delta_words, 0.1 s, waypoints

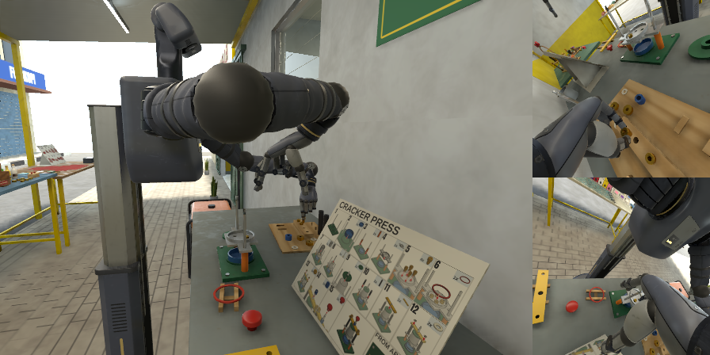R 36 135 624, 0 100 0, -90 0 43, 96, tips 15 -12 123, 24 104 125, 6 106 125, -10 40 66, -21 39 59. L 171 379 1166, 0 100 0, 20 0 98, 5, tips 15 -32 124, 16 -59 125, 6 -45 63, -10 -42 56, -22 -42 51. Base. Camera 466, 0 17 98, 100 -1 0

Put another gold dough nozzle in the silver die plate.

R left 1 away 1 close 1t499500500i499500500m500500501r500500499l500500500 L left 57 up 32 near 51 tipaway 0 close 5t501489497i502511496m500500501r500500500l500500500 B500500500
